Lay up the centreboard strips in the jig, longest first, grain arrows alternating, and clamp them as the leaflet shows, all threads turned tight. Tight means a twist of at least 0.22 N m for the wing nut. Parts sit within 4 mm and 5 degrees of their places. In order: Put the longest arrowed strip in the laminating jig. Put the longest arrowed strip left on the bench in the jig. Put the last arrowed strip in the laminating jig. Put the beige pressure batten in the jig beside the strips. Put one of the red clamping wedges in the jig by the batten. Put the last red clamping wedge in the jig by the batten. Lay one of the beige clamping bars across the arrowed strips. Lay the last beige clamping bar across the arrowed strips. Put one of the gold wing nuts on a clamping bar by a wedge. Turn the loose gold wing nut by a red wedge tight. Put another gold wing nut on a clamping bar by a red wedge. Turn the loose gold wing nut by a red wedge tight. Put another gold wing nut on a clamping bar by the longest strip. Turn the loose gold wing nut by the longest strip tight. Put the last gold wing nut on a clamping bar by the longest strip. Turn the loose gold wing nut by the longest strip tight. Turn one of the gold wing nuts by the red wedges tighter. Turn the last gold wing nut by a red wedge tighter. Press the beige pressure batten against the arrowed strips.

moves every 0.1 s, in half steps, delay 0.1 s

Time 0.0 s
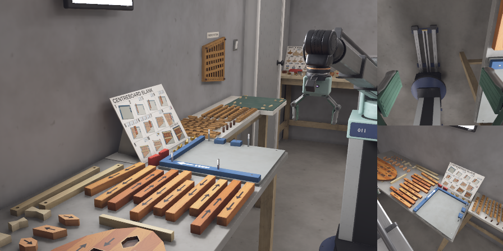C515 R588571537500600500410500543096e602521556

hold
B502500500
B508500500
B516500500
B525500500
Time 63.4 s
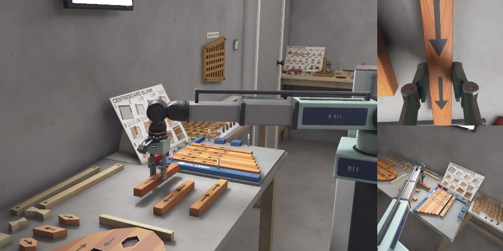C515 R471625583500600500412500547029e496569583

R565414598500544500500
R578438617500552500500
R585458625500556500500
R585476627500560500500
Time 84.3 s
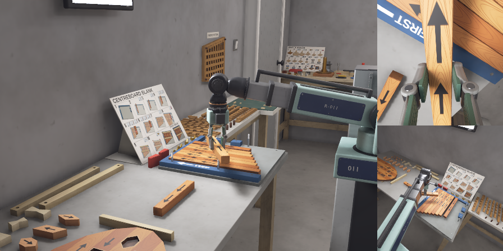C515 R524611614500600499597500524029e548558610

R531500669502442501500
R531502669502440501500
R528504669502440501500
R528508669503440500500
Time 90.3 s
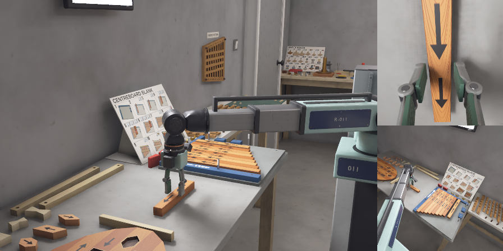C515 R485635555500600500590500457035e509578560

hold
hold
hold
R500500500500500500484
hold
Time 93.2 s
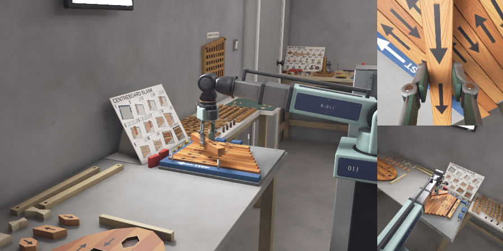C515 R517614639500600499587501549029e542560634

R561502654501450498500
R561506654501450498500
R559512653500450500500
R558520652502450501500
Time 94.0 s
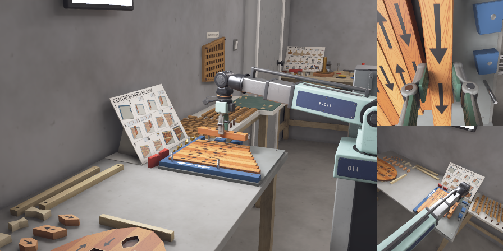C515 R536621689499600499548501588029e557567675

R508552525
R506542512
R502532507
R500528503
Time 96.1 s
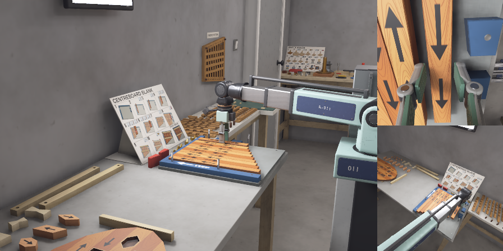C515 R536628691500600500543500590036e556572676

R534492566
R534508563
R523526542
R511538519
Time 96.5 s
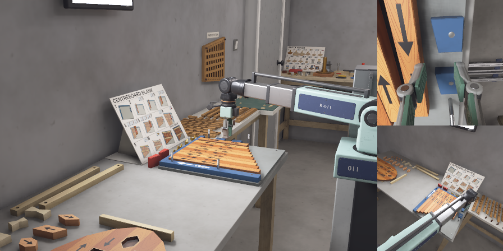C515 R542628702500600500543500590036e560572685

R496532492
R487518472
R484504466
R485500467
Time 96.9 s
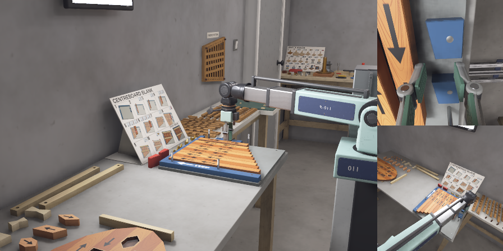C515 R540632699500600500543500590036e559576682

R491500480
hold
hold
hold
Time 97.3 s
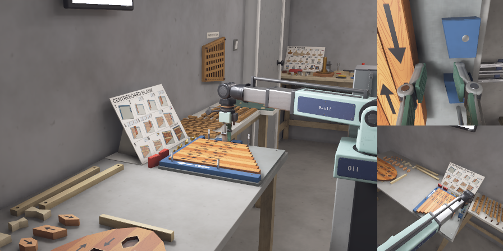C515 R539632697500600500543500590036e558576680

R502500504
R504496508
R502478504
R495460491
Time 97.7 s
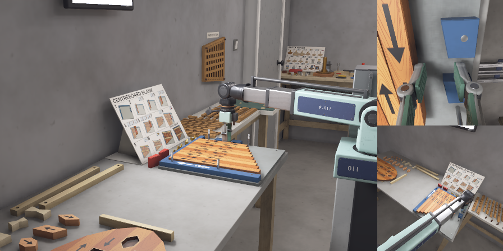C515 R540631697500600500543500590036e558575680

R480450451
R462450410
R448462376
R442472361
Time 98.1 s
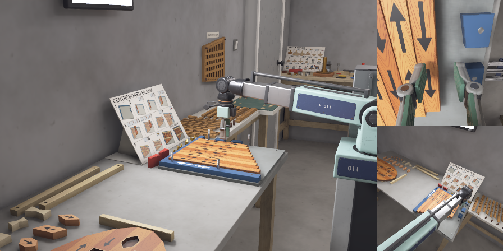C515 R534623685500600500543500590036e554568670

R440484354
R439490353
R439494353
R437496352
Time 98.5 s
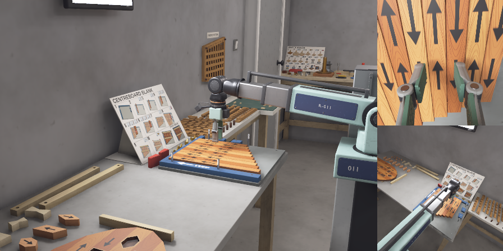C515 R524621660500600501543499590036e546566648

R437498352
R437500352
R439500353
R439500353
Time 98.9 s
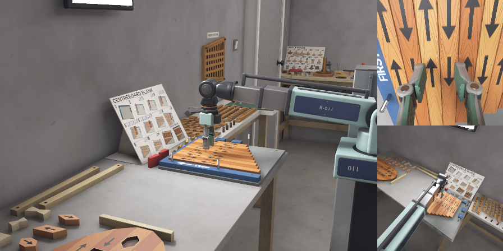C515 R514621635500600501543499590036e537566627

R437500352
R437500352
R437500352
R437500352
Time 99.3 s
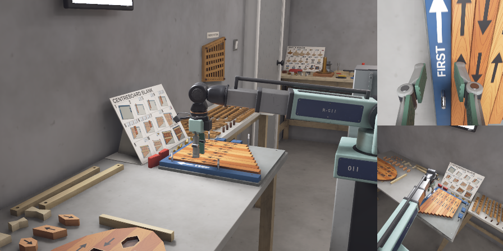C515 R503621610500600501543499590036e528566606

R437500352
R437500352
R437500352
R437500352
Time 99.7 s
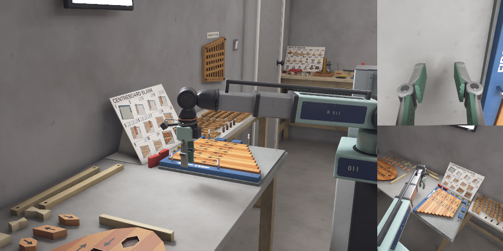C515 R493621584500600501543499590036e517566585

R439500353
R439500353
R439500353
R437500352
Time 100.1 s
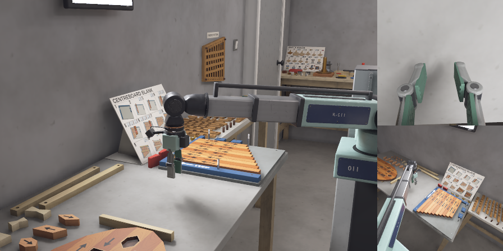C515 R482621559500600501543499590036e507566563

R437502352
R438502350
R438506350
R439508353
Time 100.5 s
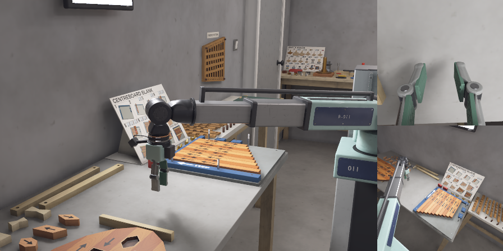C515 R472621534500600501543499590036e495566540

R439516359499498502500
R443522367
R456528395
R469530426
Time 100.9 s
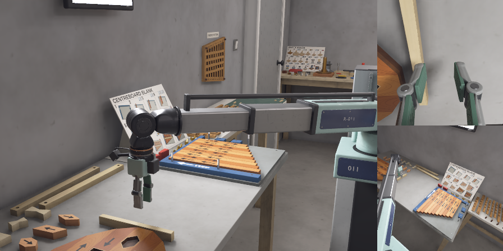C515 R462624511500600500542500591036e485569520

R485522462498500499500
hold
hold
R500502500
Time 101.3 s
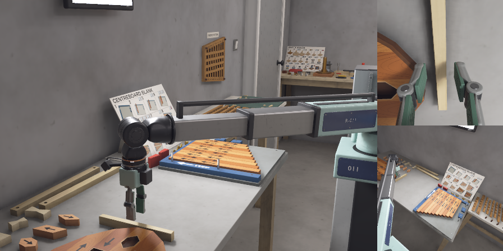C515 R460627506500600500542500591036e483571516

hold
hold
R499518502
R500534503
R499546502
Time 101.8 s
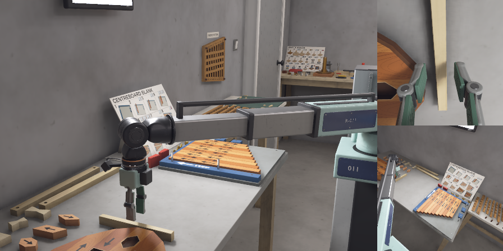C515 R460629506500600500542500591036e483573516

R500542500
R500528500
hold
hold
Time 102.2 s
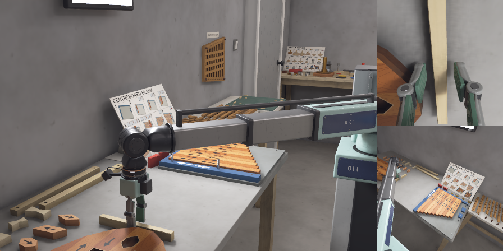C515 R460635506500600500542500591036e483578516

hold
hold
R500500500500500500472
hold
hold
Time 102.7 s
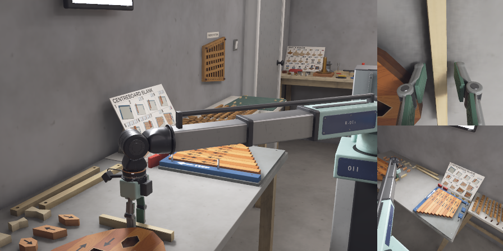C515 R460635507500600500542500591029e483578516

hold
hold
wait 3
R502478501
R504452508
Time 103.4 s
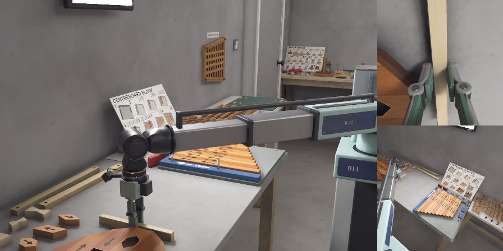C515 R460635507500600500542500591017e483578516

R515420535
R529404567
R544412602
R553430625
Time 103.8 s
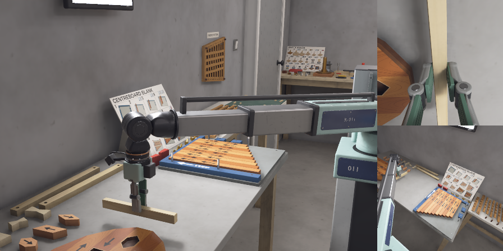C515 R464620516500600500542500591017e487565525

R559454640
R564468647
R564482650
R566490651
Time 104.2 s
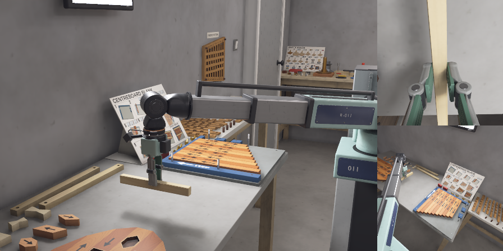C515 R474614540500600499542501591017e498560547

R563494651
R565498652
R565500652
R565500652
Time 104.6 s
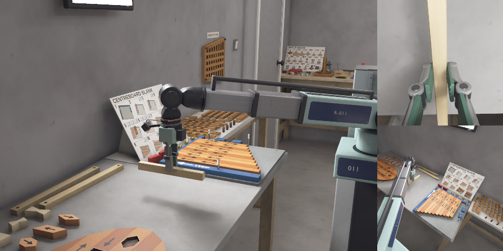C515 R485613566500600499542501591017e510559570

R564500650
R564500650
R566500651
R565500652
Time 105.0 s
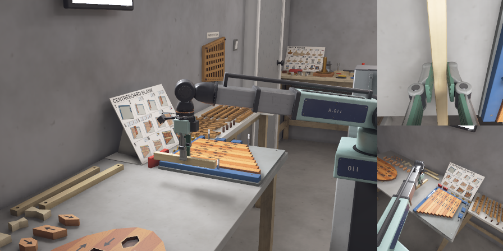C515 R496613592500600499542501591017e521560592

R565500652
R563500651
R564500650
R566500651502502501500
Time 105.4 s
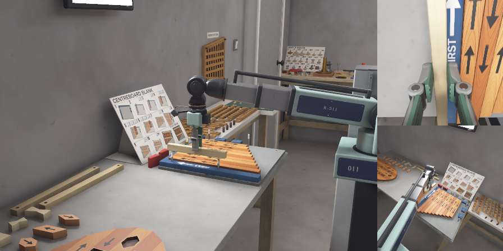C515 R507613618500600499542501591017e531560614

R565500652
R565500652
R563500651
R563502651501500498500
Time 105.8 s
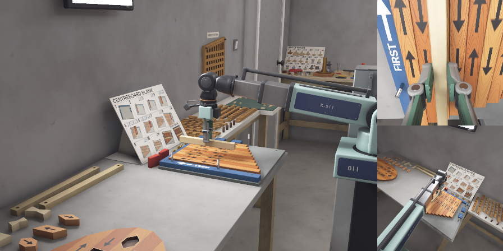C515 R518613644499600499543501590017e541560635

R565504652
R565506652
R564512650
R563520648
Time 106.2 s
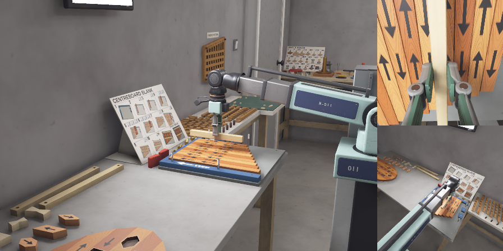C515 R529614670500600499543501590017e550561657

R561536641
R555548629
R540558591
R521560553
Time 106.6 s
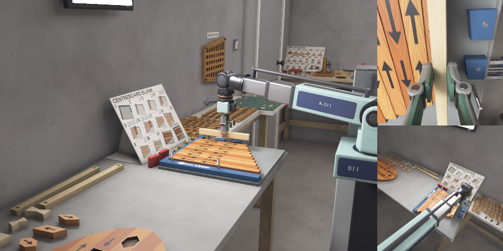C515 R538623693500600499543501590017e557567676

R510552523
R503542513
R498534509
R495530506
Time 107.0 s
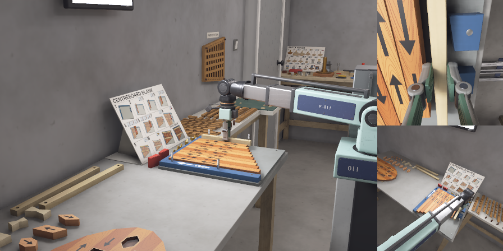C515 R539630695500600500543500590017e558573679

R495522503
hold
hold
hold
R500502500500500500510
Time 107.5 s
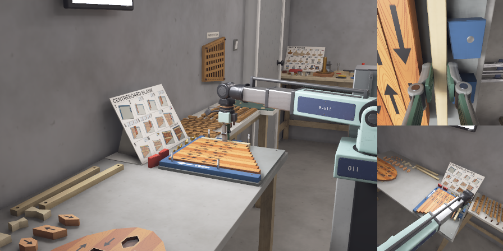C515 R539632696500600500543500590017e557576679

R500502500500500500505
hold
hold
hold
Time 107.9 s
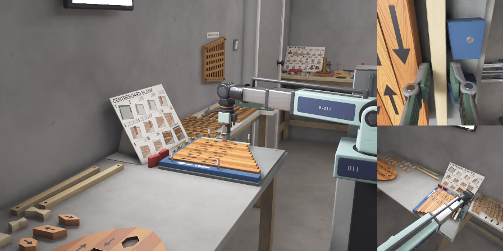C515 R539633696500600500543500590022e557576679

hold
R500488500
R500468500
R505460509
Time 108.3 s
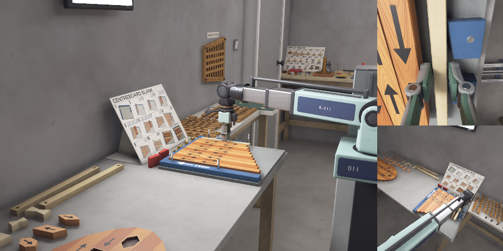C515 R538631696500600500543500590022e557574679

R516466531
R525484546
R527500550
R523524539
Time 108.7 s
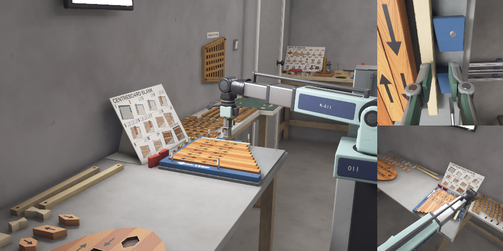C515 R542627702500600500543500590022e560571685

R512550523
R500556503
R489540481
R485516467
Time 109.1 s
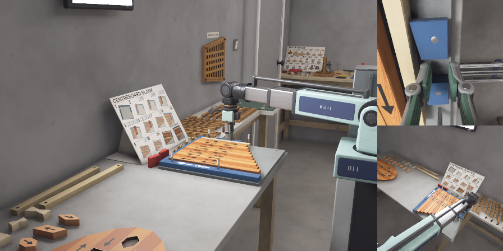C515 R543634703500600500543500590022e561577686

R485504467
R489500476
hold
hold
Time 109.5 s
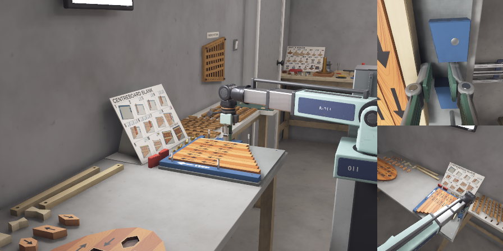C515 R541635699500600500543500590021e559578682

R498500496
hold
hold
R500500503
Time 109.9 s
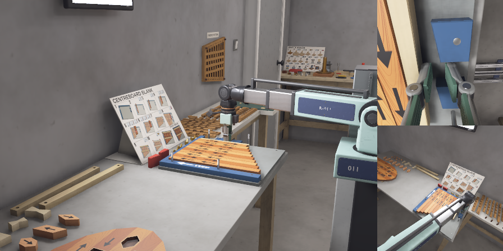C515 R541635699500600500543500590020e559578682

R504498508
R505490509
R503478505
R502470501
